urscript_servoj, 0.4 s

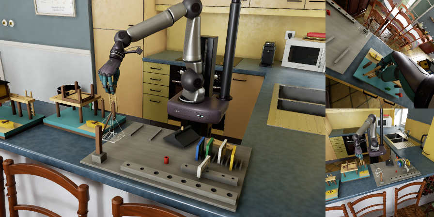R joints 40 5 -8 109 39 46 -69, 412 -247 147, 0 0 -100, 100 -2 0, 0, tips 15 41 124, 24 53 125, 7 54 125, -10 43 56, -22 42 51. Torso joints 642. Base. Camera 1315 393 496, -85 -37 -36, -41 91 3
servoj([0.6965, 0.0907, -0.1394, 1.8964, 0.6720, 0.7983, -1.2061])
rq_move(255)
set_thumb([0.015, 0.041, 0.124])
set_index([0.024, 0.053, 0.125])
set_middle([0.007, 0.054, 0.125])
set_ring([-0.010, 0.043, 0.056])
set_little([-0.022, 0.042, 0.051])
set_torso([0.642])
set_base([0.000, 0.000, 0.0000])

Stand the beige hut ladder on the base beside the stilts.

servoj([0.7065, 0.0652, -0.1364, 1.9688, 0.7700, 0.7091, -1.2788])
set_thumb([0.017, 0.052, 0.120])
set_index([0.022, 0.047, 0.123])
set_middle([0.006, 0.047, 0.121])
set_base([0.000, 0.000, -0.0001])
